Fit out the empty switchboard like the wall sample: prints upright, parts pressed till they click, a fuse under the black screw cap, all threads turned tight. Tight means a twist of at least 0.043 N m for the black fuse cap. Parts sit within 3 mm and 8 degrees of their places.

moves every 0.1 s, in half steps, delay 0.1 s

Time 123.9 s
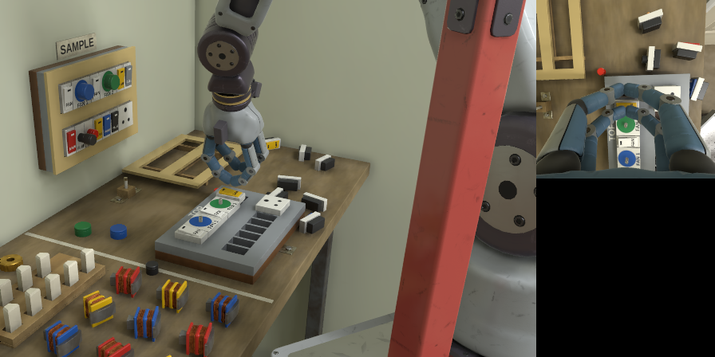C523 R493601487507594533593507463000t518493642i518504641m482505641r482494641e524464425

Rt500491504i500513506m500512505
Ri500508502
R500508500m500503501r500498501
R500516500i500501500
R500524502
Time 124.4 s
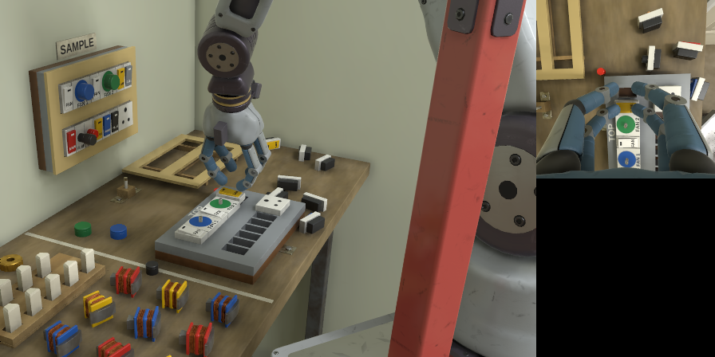C523 R493601487507594533593507463016t518483647i518516646m482517647r482484646e524464425

R500526502
R502534504
R502536506500500500500r500499501
R502534504r500498502
hold
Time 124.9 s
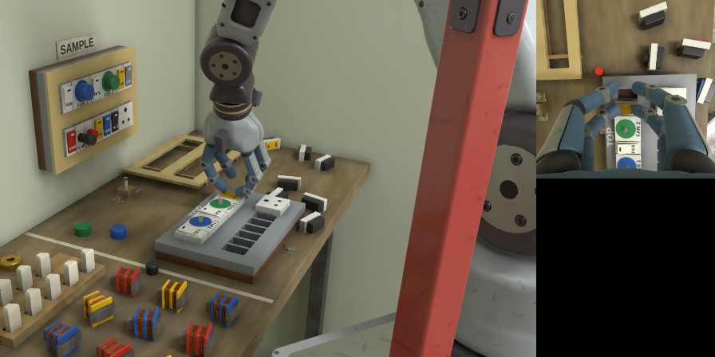C523 R493604487505594532593508463017t518483647i518517647m482516644r482485644e523466428

Rm500501503
Rm500501504r500498504
hold
R500520502r500497505
R500506500m500502505
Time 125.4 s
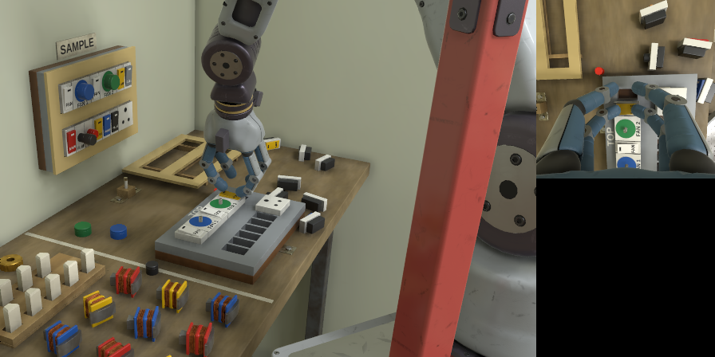C523 R493604487505595532593508463017t518483647i518517647m482516645r482484645e523466428

R502486500502506498500
R506470504502516502500t500499500i500501500m500505503r500494503
R519470515505542512500t500495500i500505500m500507500r500493500
R532484524503570520500t500492500i500508500m500507498r500493498
R540498529504590524500t500490500i500511500m500509498r500492498
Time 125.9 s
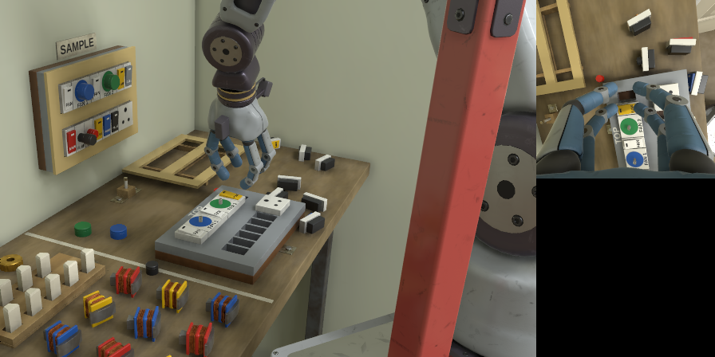C523 R495599489507595532583513445023t518480647i518519647m482521649r482479649e525464426

R542502531504598526500t500489499i500511500m500510498r500490498
R542506531504602528500t500491500i500510500m500510499r500490499
R538508529506602528500t500494500
R534508528506602526500
R532508528504600526500
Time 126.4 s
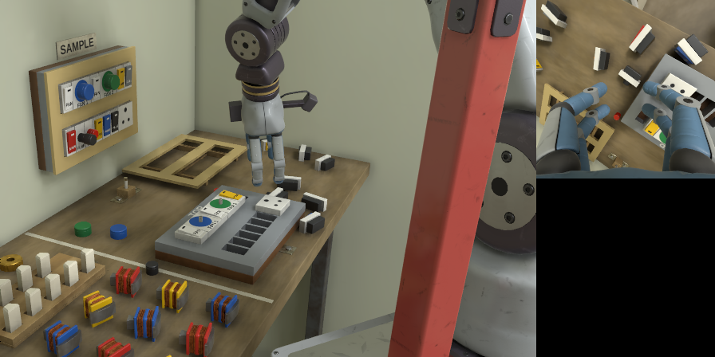C523 R506601497510596527506527404050t518467647i518533647m482533647r482467646e530465431

R530508530504600526500
R528508532506602526500
R525508534506602526500
R523506534504602524500
R521506537504602524500
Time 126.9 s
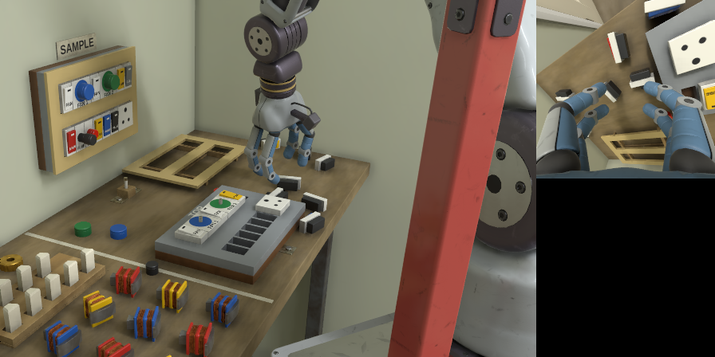C523 R513603505510597521423521440051t518466647i518534647m482534647r482466646e533468438

R519506539504602524500
R519506543504602524500
R519504547502602522500
R520504549502602522500
R522502551502602522500
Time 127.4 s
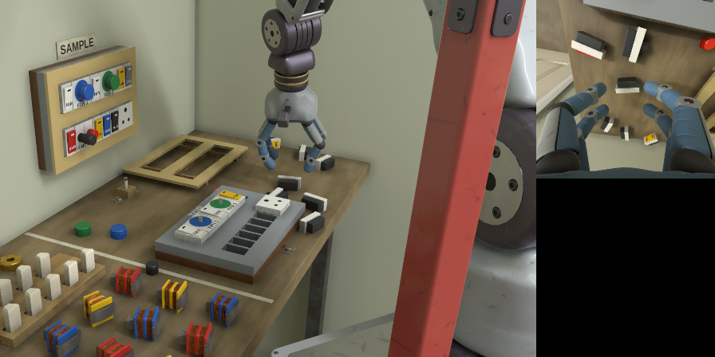C523 R517604516507599515404503527051t518466647i518534647m482534647r482466646e537473445

R524502552500602522500
R526502556499602520500
R528502558497602520500
R528500560497602520500
R534500560495602520500
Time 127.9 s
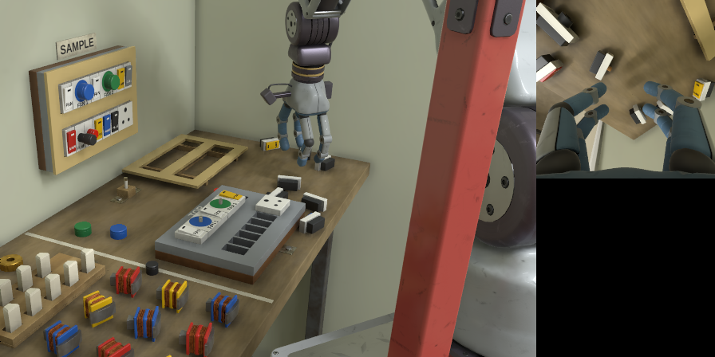C523 R523604530500599510464491593051t518466647i518534647m482534647r482466646e542479454

R536502560495600520500
R540502559495600520500
R538504555493594521500
R531506542495572516500
R520508527497546510500
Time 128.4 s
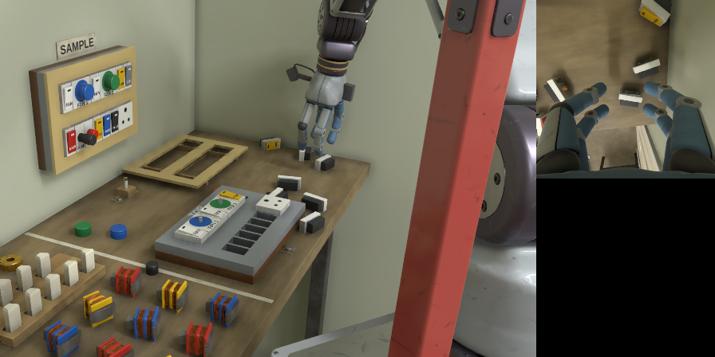C523 R532605545491599508549498587051t518466647i518534647m482534647r482466646e550488463

R509504511498522504500
hold
R500500500
hold
R498504500
R492516501500502500500
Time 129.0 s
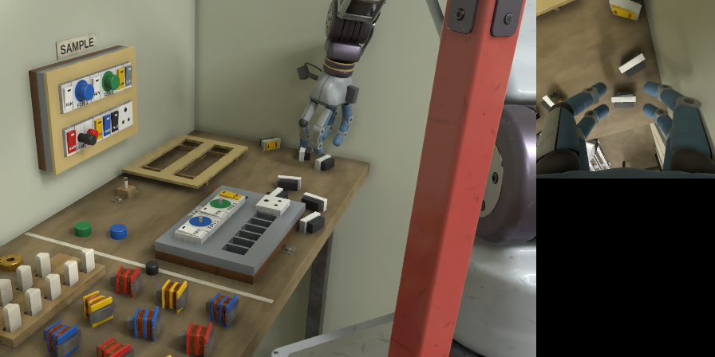C523 R534606547489599508561500579051t518466647i518534647m482534647r482466646e552490465

R488532503
R490540501
R494538500t500502500i500498500m500498500r500502500
R498526500t500505500i500495500m500495500r500505500
R500518500t500505500m500495500
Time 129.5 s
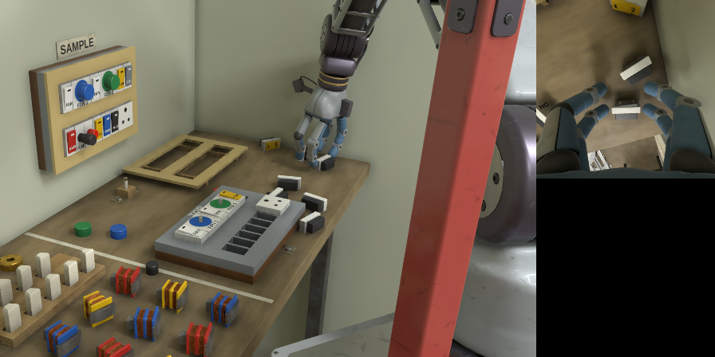C523 R532614547489599508562500578049t518467647i518533647m482533647r482466646e551495467

R500508500t500504499i500494499m500494499r500505499
Rt500515496i500479494m500479494r500521494
Rt500502500i500497500m500497500r500503500
Rt500497501i500505501m500500501r500500501
hold
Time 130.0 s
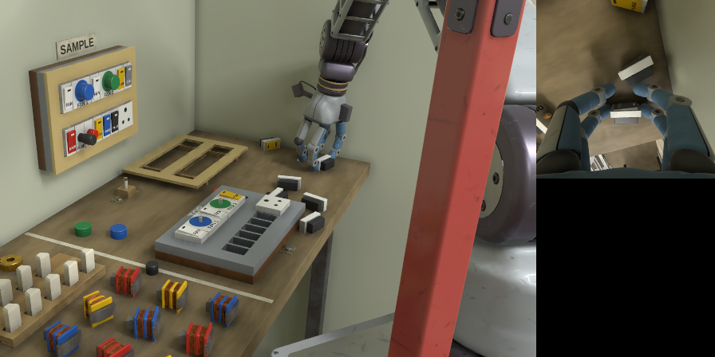C523 R532615548489599508562500578027t518477645i518520645m482529647r482471646e551496468

R500498500i500506501
R500484500r500502500
R502466498t500499500m500499499
R505444486498498502500
R512434469494494504500r500502500
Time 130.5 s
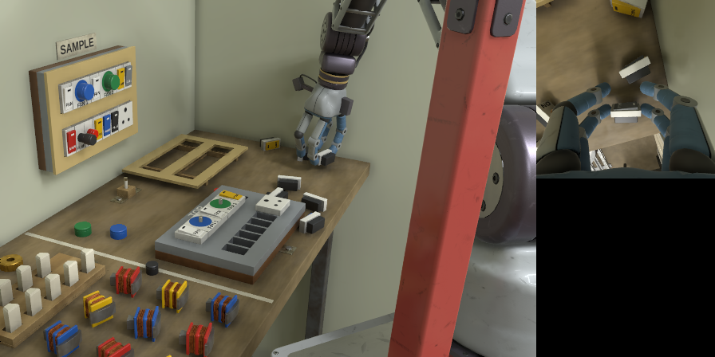C523 R532611547489599508562500578040t518472646i518528647m482530647r482470647e551494467

R520430444488486507500m500498499
R525436422483478511500r500503499
R521440406479470520500m500498500
R513446403476462528500m500498500
R496456410477456540500m500497500
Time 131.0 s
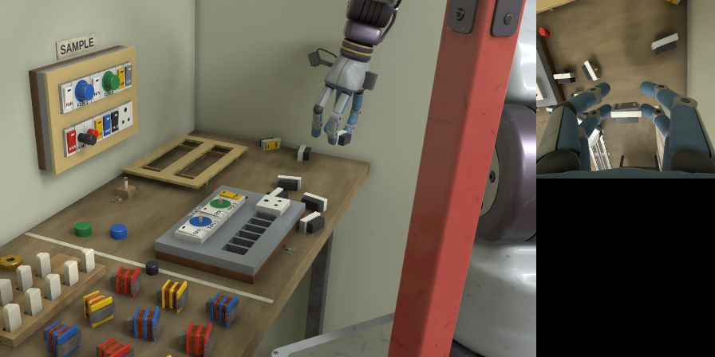C523 R537594529478597493546517587041t518471646i518528647m482530646r482471647e557480457

R476468419477452548500
R461482435484452557500
R452494447488454563500m500496500
R445504460497458566500
R436514472503462570500
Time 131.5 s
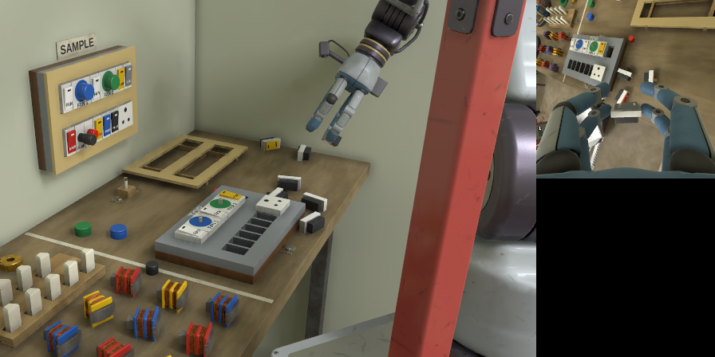C523 R528587510446576464494539592041t518471646i518528647m482529647r482471647e563480457

R429528489509470570500m500496499
R420542508513476567500r500503500
R417552524514484559500
R418558536514490551500
R425560539513494541500r500504499
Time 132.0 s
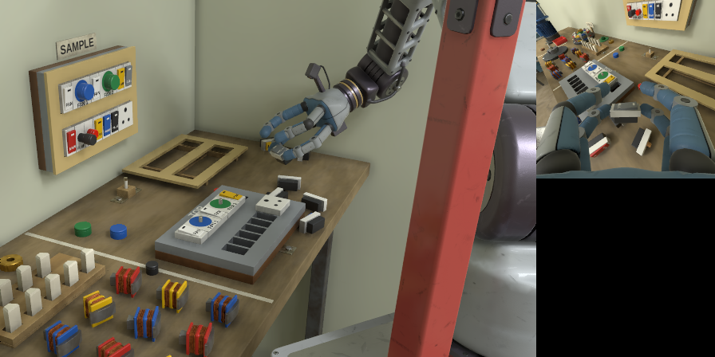C523 R508595510421541454456516589041t518471646i518528647m482529647r482470647e561500471

R435558539512496531500
R458546527509500519500
R481532513r500504499
R496516504
R498506502500500500500r500504499
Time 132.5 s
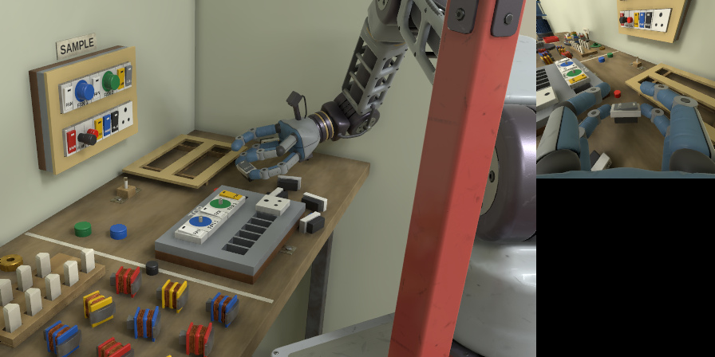C523 R496606517415528454453500588041t518471646i518528647m482529647r482471647e555521479

hold
Rm500496499r500505499
hold
R500502498
R498510498
R498518498500498500500
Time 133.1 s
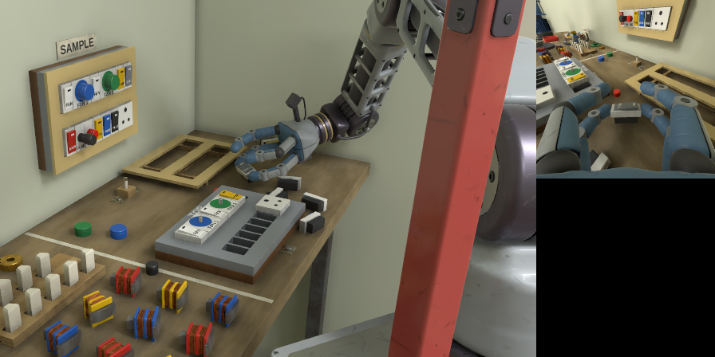C523 R496607517415528454453500588041t518471646i518528647m482529647r482471647e555522480

R500518500
R504510502t500498500i500502500m500498499r500503500
R508506505t500494500i500506500m500502499r500498500
R510504505m500503499r500497500
Rm500504500r500496500
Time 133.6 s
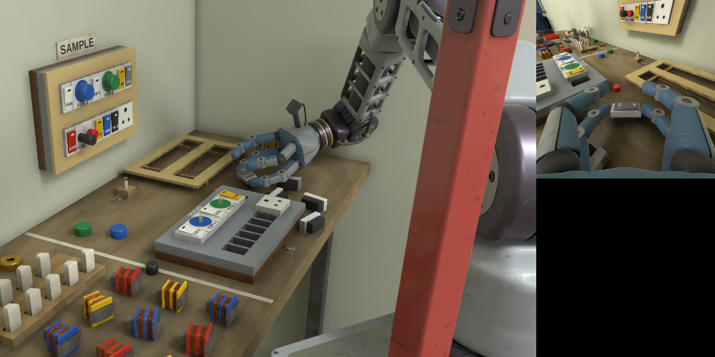C523 R497610517416528454452500588048t518468646i518532647m482530646r482470647e555525481

Rr500496500
Rm500503501
R500500500502500496500
R496498498511500479500
R490494497521500458500
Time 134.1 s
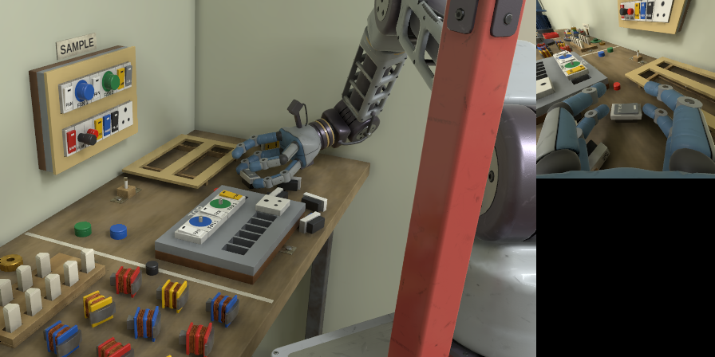C523 R497610517417530454452500588052t518466646i518534646m482534647r482466647e556525481

R488490495528500446500
R487494493530500444500
R487496493530500444500
R488498495530500444500t500501500i500498500m500498500r500502500
R488500495528500444500t500505500i500495500m500495500r500505500
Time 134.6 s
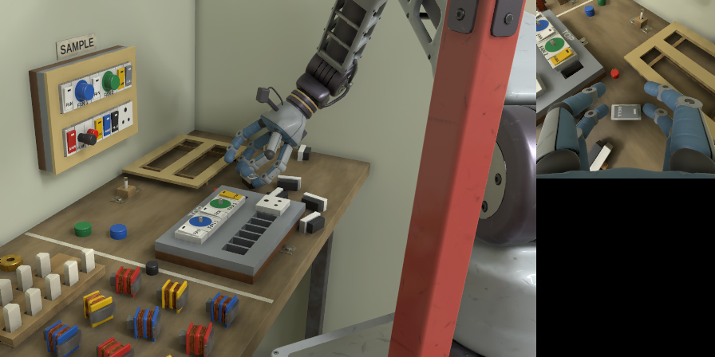C523 R495611516441574468452500588052t518466646i518534646m482534647r482466647e547501470

R490502495526500448500t500508500m500495500
R492502497518500467500t500505500i500495500m500495500r500505500
Rt500505500i500495500m500495500r500505500
Ri500495500m500498500r500501500
R500496500t500509497i500487496m500486496r500514496
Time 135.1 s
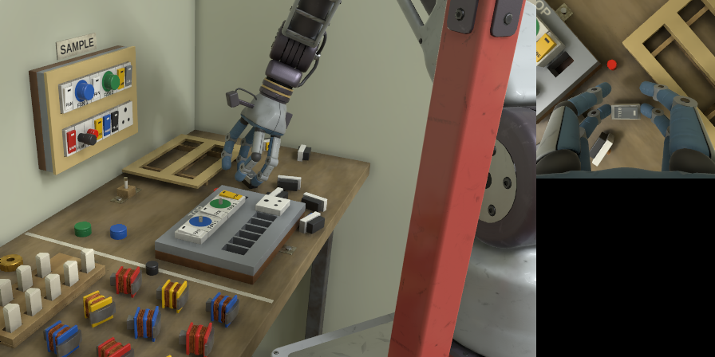C523 R494612516466592481452500588037t518474646i518527647m482529647r482471647e537490461

R500486498500498500500t500520492i500471488m500467487r500532487
R500472494500494500500t500528487i500461479m500455477r500545477
R496462468502480500500t500516492i500477488m500461482r500539482
R492460438502460498500t500484507i500522510m500497501r500503501
R487462409500440498500t500483507i500523510m500496501r500504501
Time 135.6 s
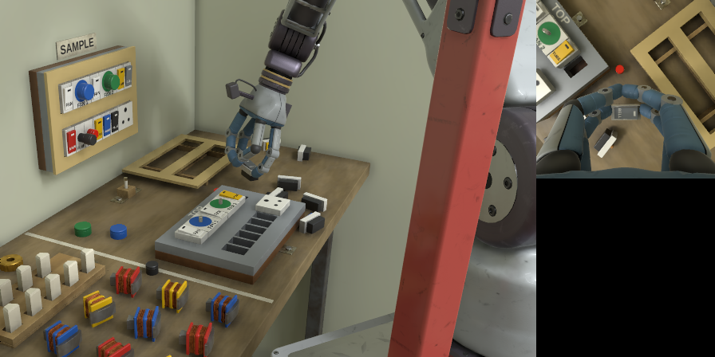C523 R494606511468592479444499583000t518491640i518502637m482527646r482473646e538487459

R488470393500428498500
R488478395500430500500t500495501i500509502m500494499r500506500
R492486412498440500500t500499500m500493498r500507499
R496500446496464498500m500492498r500508499
R498506478498484500500m500491498r500509498
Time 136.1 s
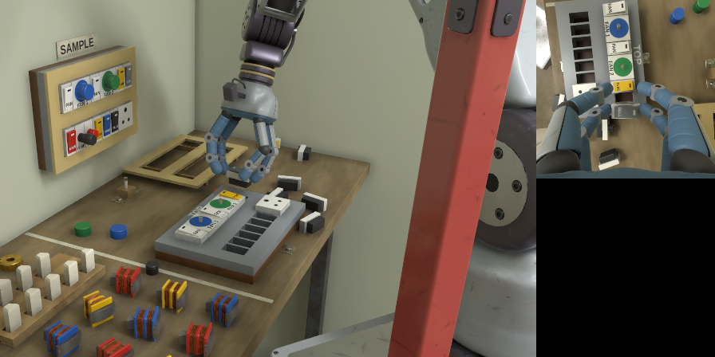C523 R492600487484592465408500540033t518475646i518524647m482528648r482471648e532477447

R500508496m500491498r500510498
Rm500490498r500511497
hold
Rm500489497r500512497
R498500500500500498500m500488497r500512497
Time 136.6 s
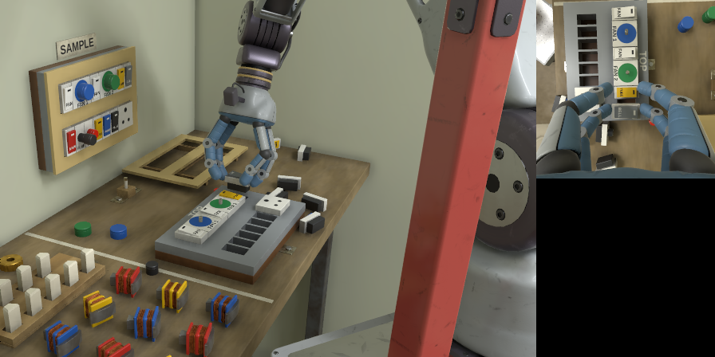C523 R492601485485592464407500537033t518475646i518525647m482528648r482472648e531477447

R496508496502498496500m500487497r500513497
R493516492502498496500r500513496
R496518494502498498500m500486496r500514496
R498512498m500485496r500515496
R500508498r500515496
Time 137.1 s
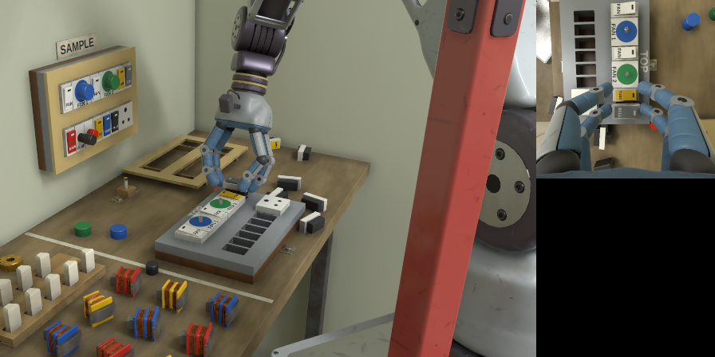C523 R491603484488593465407501535033t518475646i518525647m482528647r482472647e529478447

R500508498m500484495r500516495
R500508500m500483495
R500506500r500517495
R500504500m500482495
Rr500518495
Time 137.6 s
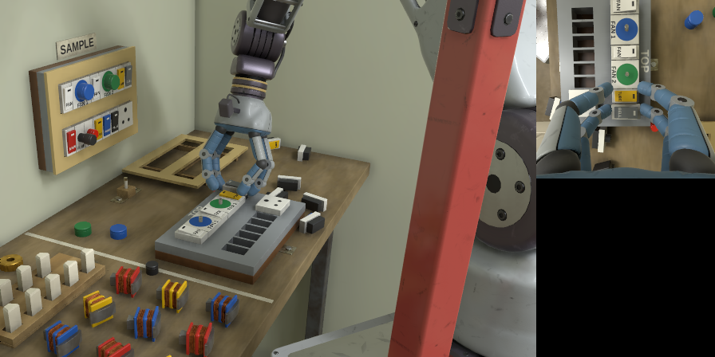C523 R491605484488593465406501535033t518475646i518525647m482528647r482472647e529479448

Rm500481495r500519495
Rm500481494
Rm500480494r500520494
R500506500
R500510500m500479494r500521494
R500512500
R500512500m500478494r500522494
Rm500478493r500523493
